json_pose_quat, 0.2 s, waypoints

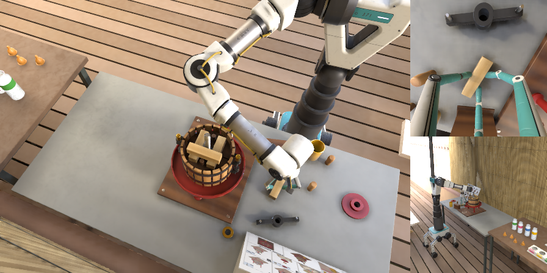R 447 -90 23, -1 0 -100, -22 -98 0, 36, tips 0 -26 199, 20 13 199, -21 13 199. Base. Camera 886 -205 1091, -45 -17 -88, -32 95 -2
{"arm": {"position": [0.447, -0.090, 0.023], "rotation": [0.000, -0.994, 0.110, 0.004], "gripper": 0.036, "thumb": [0.000, -0.026, 0.199], "index": [0.020, 0.013, 0.199], "middle": [-0.021, 0.013, 0.199]}, "base": [0.000, 0.000, 0.000]}

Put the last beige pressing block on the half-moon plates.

{"arm": {"position": [0.447, -0.090, 0.030], "rotation": [-0.001, -0.994, 0.111, -0.001], "gripper": 0.020, "thumb": [0.000, -0.020, 0.198], "index": [0.018, 0.010, 0.198], "middle": [-0.018, 0.010, 0.199]}}
